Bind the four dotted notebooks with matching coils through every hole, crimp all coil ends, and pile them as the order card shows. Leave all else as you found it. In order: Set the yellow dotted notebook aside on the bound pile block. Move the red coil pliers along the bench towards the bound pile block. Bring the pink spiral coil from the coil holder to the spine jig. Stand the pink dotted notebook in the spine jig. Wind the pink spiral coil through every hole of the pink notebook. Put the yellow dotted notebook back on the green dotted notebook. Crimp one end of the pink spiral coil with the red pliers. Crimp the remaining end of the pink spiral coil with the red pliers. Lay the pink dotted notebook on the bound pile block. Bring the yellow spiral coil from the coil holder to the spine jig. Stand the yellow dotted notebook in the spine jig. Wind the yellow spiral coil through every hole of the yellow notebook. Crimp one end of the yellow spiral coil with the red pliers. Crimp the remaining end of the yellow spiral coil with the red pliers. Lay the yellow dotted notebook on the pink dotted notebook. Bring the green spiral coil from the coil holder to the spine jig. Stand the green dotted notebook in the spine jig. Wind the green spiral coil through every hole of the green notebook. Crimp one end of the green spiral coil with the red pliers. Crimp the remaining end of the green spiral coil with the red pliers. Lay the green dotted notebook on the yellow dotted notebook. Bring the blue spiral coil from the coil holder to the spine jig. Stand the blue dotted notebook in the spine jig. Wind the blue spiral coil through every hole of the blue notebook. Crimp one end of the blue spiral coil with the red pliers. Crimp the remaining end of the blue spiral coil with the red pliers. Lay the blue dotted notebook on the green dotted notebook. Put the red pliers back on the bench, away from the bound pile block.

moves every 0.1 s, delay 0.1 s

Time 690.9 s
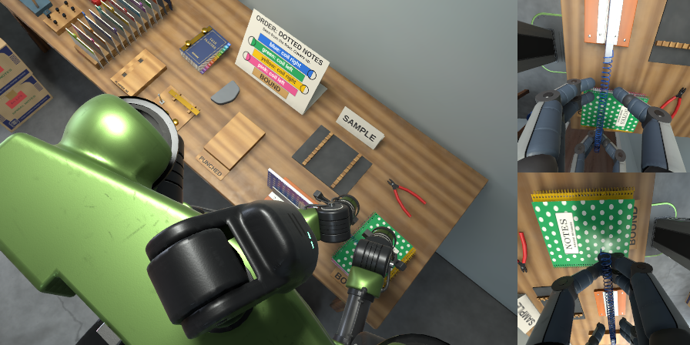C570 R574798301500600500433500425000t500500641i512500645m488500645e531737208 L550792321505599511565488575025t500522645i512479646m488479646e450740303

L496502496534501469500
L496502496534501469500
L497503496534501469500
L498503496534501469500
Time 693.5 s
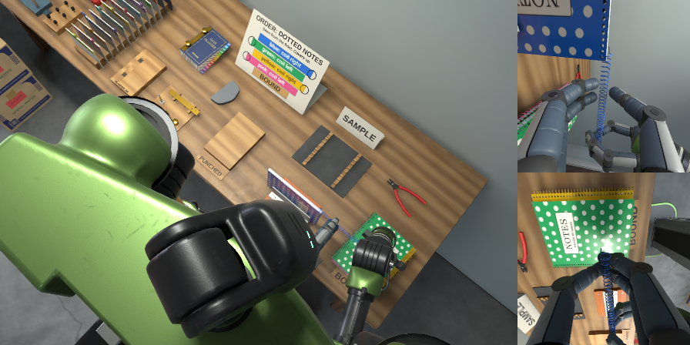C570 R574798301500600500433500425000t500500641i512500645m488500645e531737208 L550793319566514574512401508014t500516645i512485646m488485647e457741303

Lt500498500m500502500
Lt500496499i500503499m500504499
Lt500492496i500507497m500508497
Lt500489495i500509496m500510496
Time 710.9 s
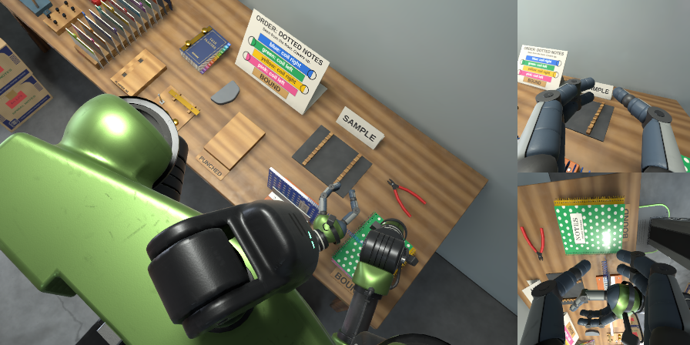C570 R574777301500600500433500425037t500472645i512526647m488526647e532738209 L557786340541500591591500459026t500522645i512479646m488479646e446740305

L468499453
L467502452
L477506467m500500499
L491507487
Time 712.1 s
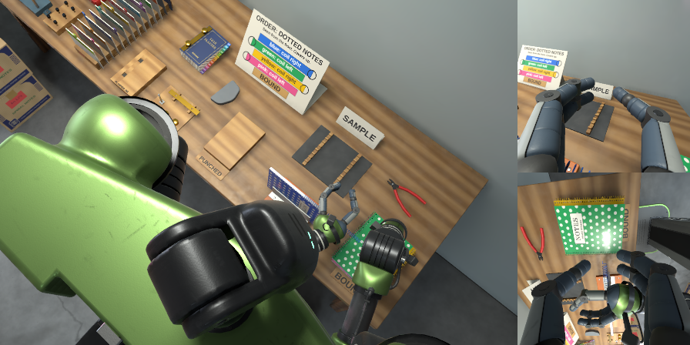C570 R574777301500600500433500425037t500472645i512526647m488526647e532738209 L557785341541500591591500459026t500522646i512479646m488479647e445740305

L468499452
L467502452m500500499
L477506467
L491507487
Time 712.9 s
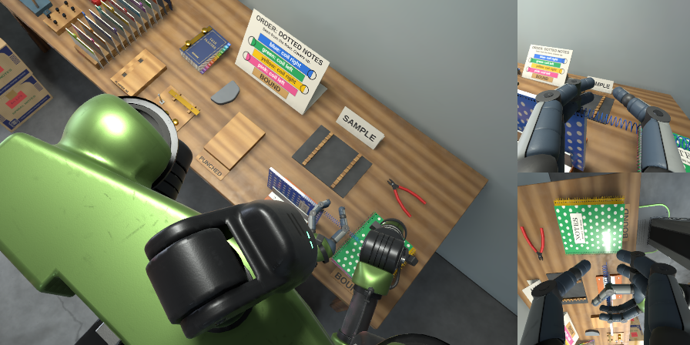C570 R574777301500600500433500425037t500472645i512526647m488526647e532738209 L553787333541499591591500459026t500522646i512479646m488479646e444740306

L521496534m500500501
L509493515
L491493488
L477495466
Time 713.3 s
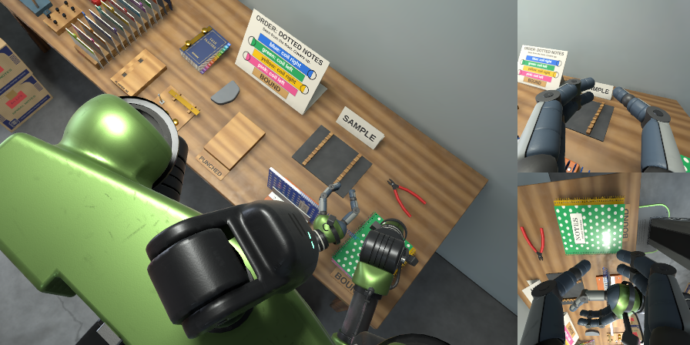C570 R574777301500600500433500425037t500472645i512526647m488526647e532738209 L557785340541500591591500459026t500522646i512479646m488478647e446740305

L468500453
L467502452
L477506467m500500499
L491507487
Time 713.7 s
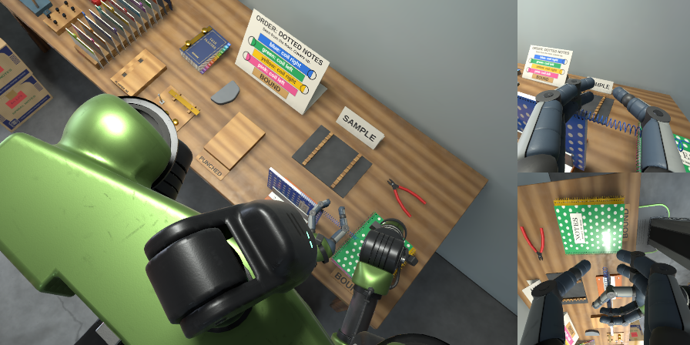C570 R574777301500600500433500425037t500472645i512526647m488526647e532738209 L547786326541500591591500459026t500522646i512479646m488479647e442739310

L509506513
L522502533
L530500545
L530499547
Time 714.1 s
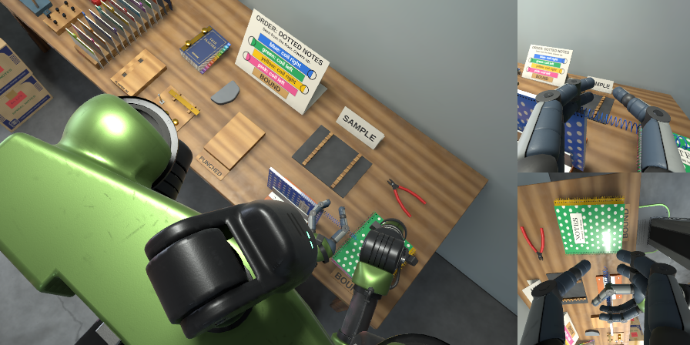C570 R574777301500600500433500425037t500472645i512526647m488526647e532738209 L553787333541500591591500459026t500522646i512479646m488478646e444740306

L521497534m500501500
L508493515
L491493488m500501501
L477495466
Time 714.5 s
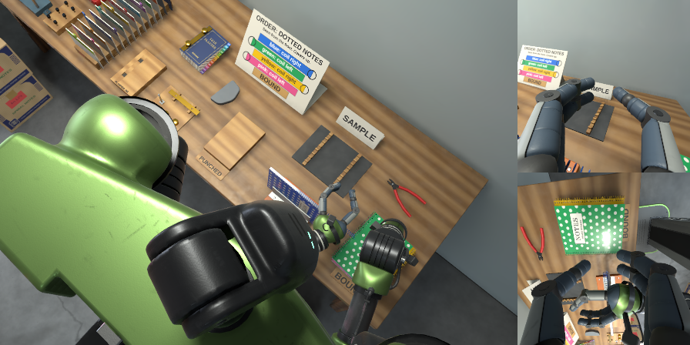C570 R574777301500600500433500425037t500472645i512526647m488526647e532738209 L557785340541500591591500459026t500522646i512479646m488479646e445740305

L468499453
L467501452
L476502466m500500499
L487501482
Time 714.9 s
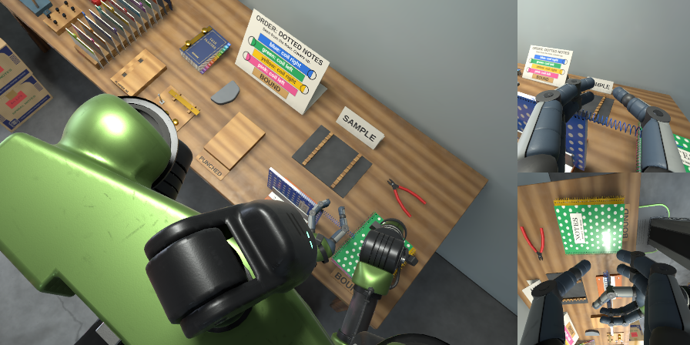C570 R574777301500600500433500425037t500472645i512526647m488526647e532738209 L547785326541500591591500459026t500522646i512479646m488479647e441739310

L496501494
hold
hold
hold
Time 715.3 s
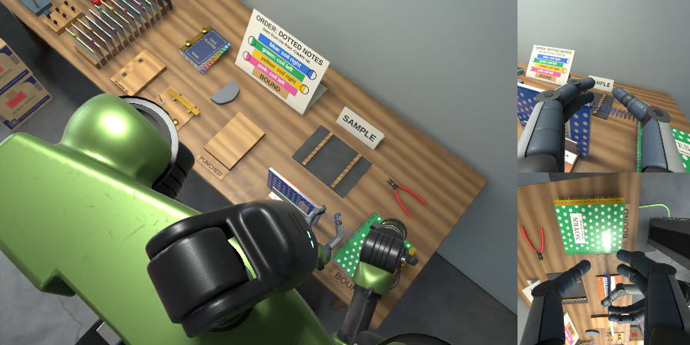C570 R574777301500600500433500425037t500472645i512526647m488526647e532738209 L547786324541500591591500459026t500522646i512479646m488479646e442739310

hold
hold
hold
hold
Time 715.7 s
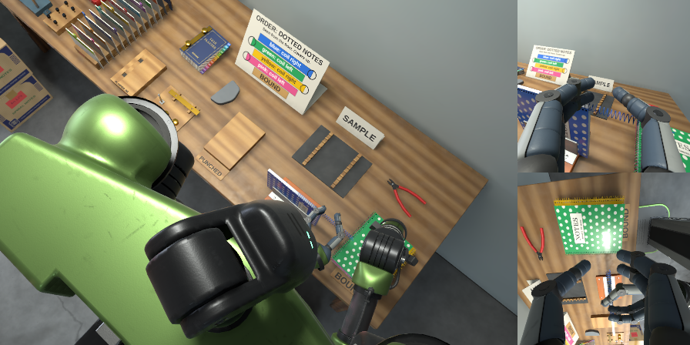C570 R574777301500600500433500425037t500472645i512526647m488526647e532738209 L546786324541500591591500459026t500522646i512479646m488479646e442739310

hold
hold
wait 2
L500503501
L503505505
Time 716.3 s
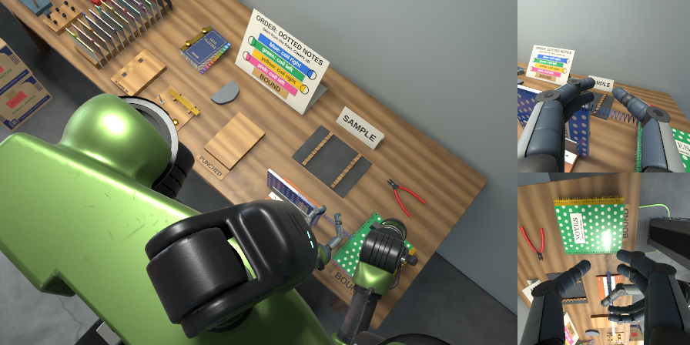C570 R574777301500600500433500425037t500472645i512526647m488526647e532738209 L547786324541500591591500459026t500522646i512479646m488479646e442739310

L512505519
L522502533
L530500545
L530499547m500500501
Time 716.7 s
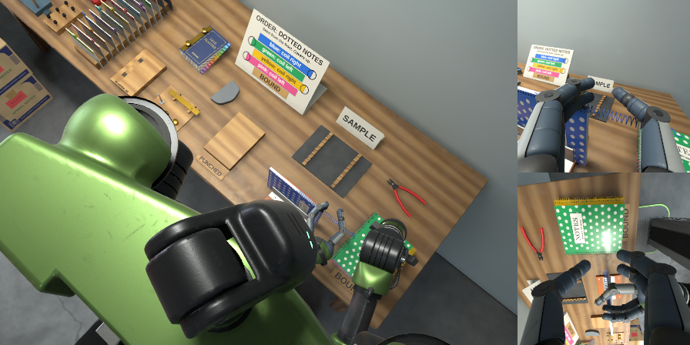C570 R574777301500600500433500425037t500472645i512526647m488526647e532738209 L551787331541499591591500459026t500522646i512479646m488479646e444740306

L521497534
L509493514
L491493487500500500500
L477495466
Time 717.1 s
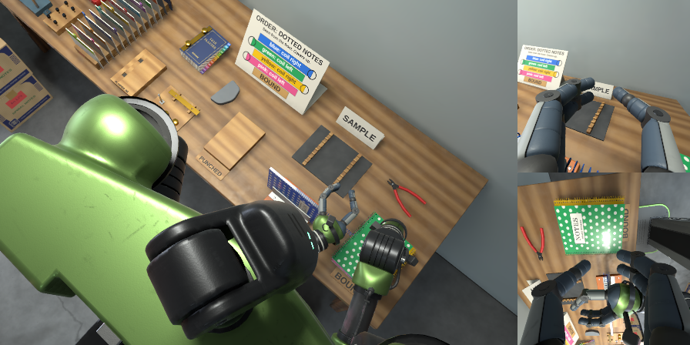C570 R574777301500600500433500425037t500472645i512526647m488526647e532738209 L558786341541500591591500459026t500522646i512479646m488479647e446740305

L468499453
L467502452
L477505467
L491507487
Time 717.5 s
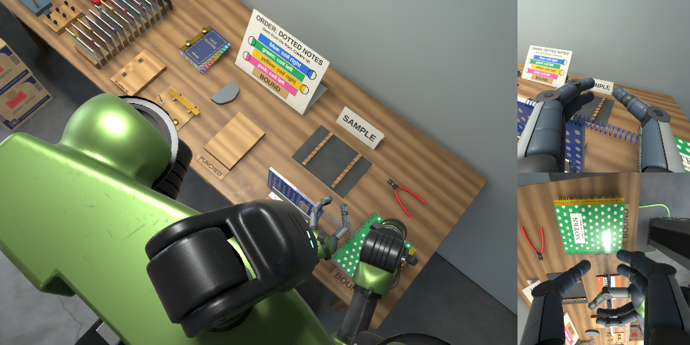C570 R574777301500600500433500425037t500472645i512526647m488526647e532738209 L548785327541500591591500459026t500522646i512479646m488479647e442739310

L509506513
L522503533
L530500545
L530499547m500500499
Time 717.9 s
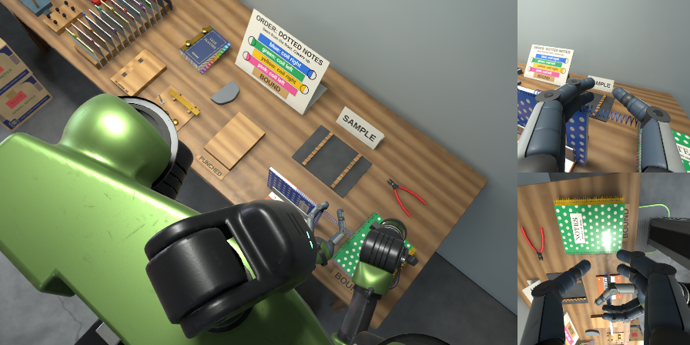C570 R574777301500600500433500425037t500472645i512526647m488526647e532738209 L551787331540500592592500460026t500522646i512479646m488479647e444740306

L521496534
L508493515
L491493487
L477495466
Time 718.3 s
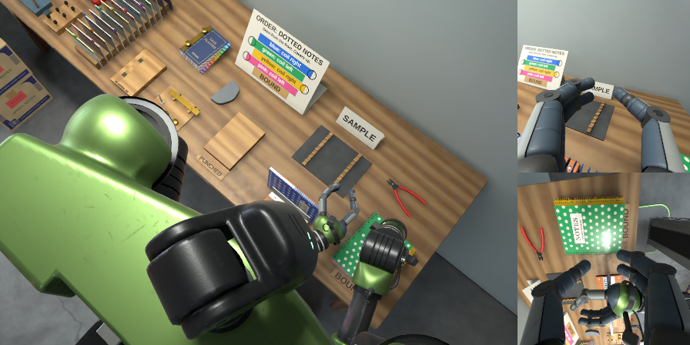C570 R574777301500600500433500425037t500472645i512526647m488526647e532738209 L558786341540500592592500460026t500522646i512479646m488479646e446740305

L468499452
L467502452
L477505467
L491507487
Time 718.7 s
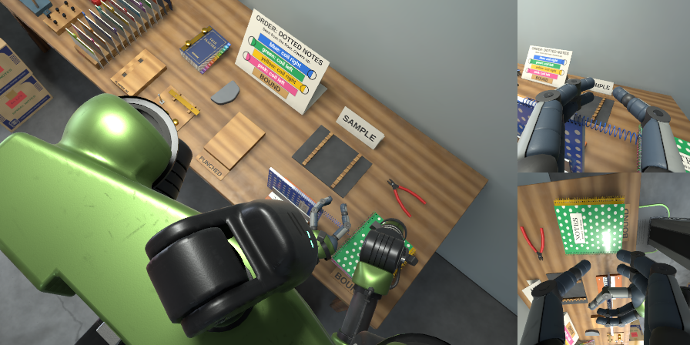C570 R574777301500600500433500425037t500472645i512526647m488526647e532738209 L548785327541500591591500459026t500522646i512479646m488479646e442739310

L509506513
L522503533
L530500545
L530499547m500500501
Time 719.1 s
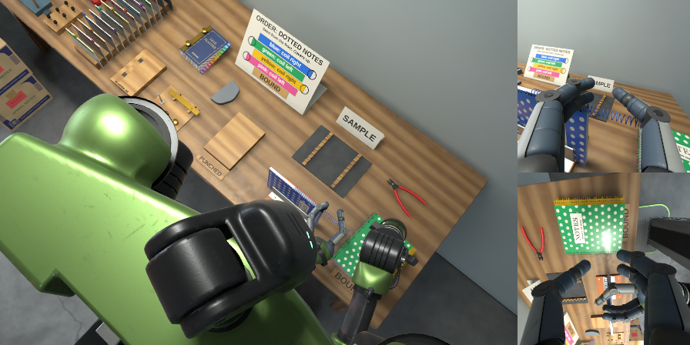C570 R574777301500600500433500425037t500472645i512526647m488526647e532738209 L551787331540500592592500460026t500522646i512479646m488479646e444740306

L521496534
L508493515
L491493487m500501500
L477495466
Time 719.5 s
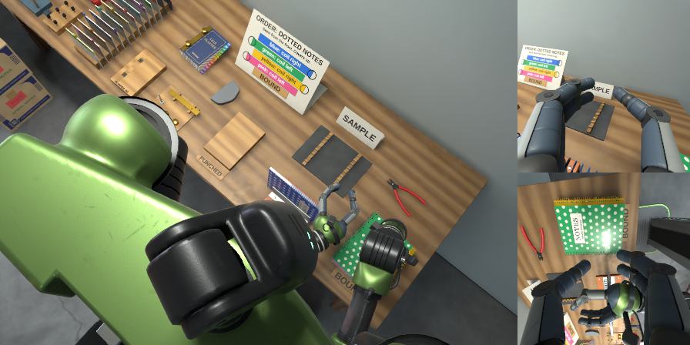C570 R574777301500600500433500425037t500472645i512526647m488526647e532738209 L558786341540500592592500460026t500522646i512479646m488478647e446740305

L468499452
L467502452
L477505467
L491507487
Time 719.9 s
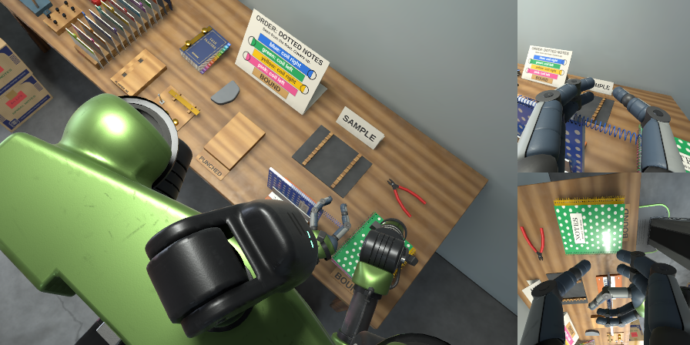C570 R574777301500600500433500425037t500472645i512526647m488526647e532738209 L548785327541500591591500459026t500522646i512479646m488479647e442739310

L508506513
L522503533
L530500545
L530499547
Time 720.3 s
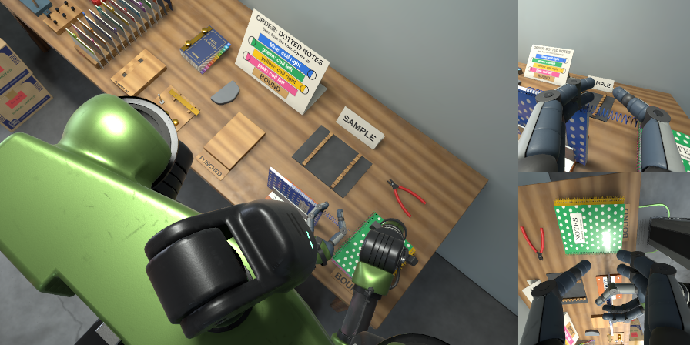C570 R574777301500600500433500425037t500472645i512526647m488526647e532738209 L551787331540500592592500460026t500522646i512479646m488479647e444740306

L521496534
L508493515
L491493487
L477495466
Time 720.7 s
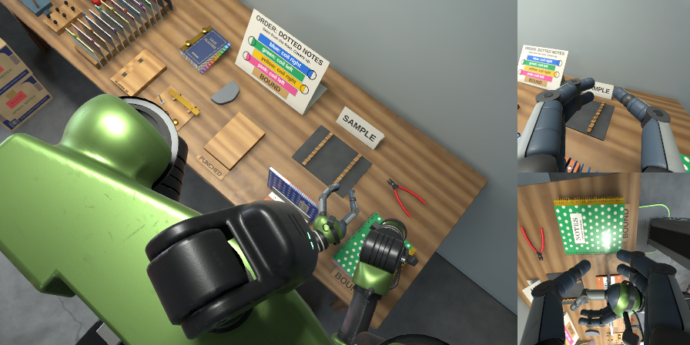C570 R574777301500600500433500425037t500472645i512526647m488526647e532738209 L558786341540500592592500460026t500522646i512479646m488479647e445740305

L468499452
L467501452
L476502465
hold
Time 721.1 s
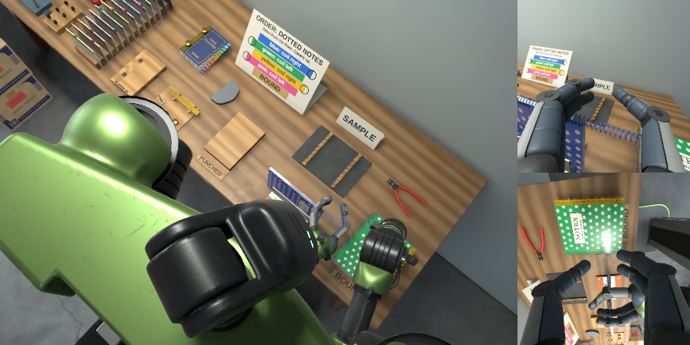C570 R574777301500600500433500425037t500472645i512526647m488526647e532738209 L548785327541500591591500459026t500522646i512479646m488479647e442739310

hold
L499500499
hold
hold
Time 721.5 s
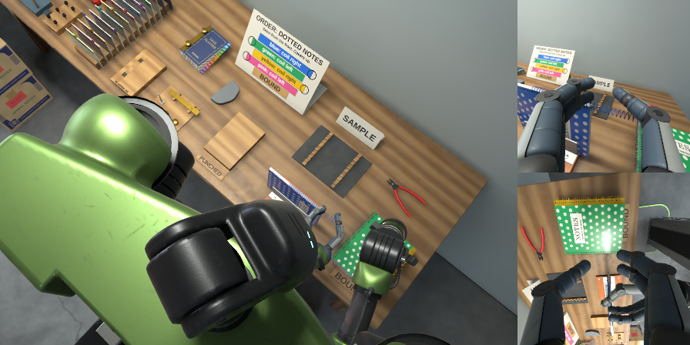C570 R574777301500600500433500425037t500472645i512526647m488526647e532738209 L547786324540500591591500460026t500522646i512479646m488479647e442739310

hold
hold
hold
hold
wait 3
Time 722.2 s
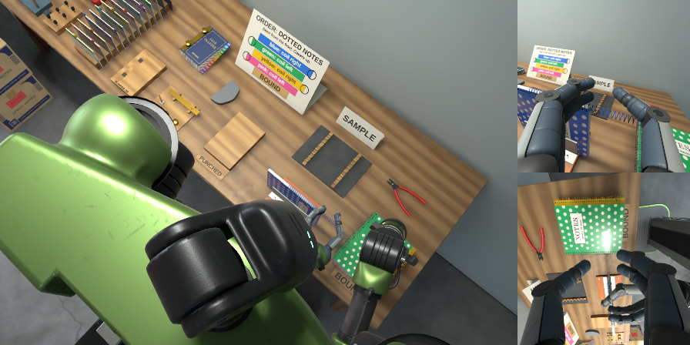C570 R574777301500600500433500425037t500472645i512526647m488526647e532738209 L547786324540500591591500460026t500522646i512479646m488479647e442739310

hold
L500503501
L503506505
L512506519
L522503534
L530500545
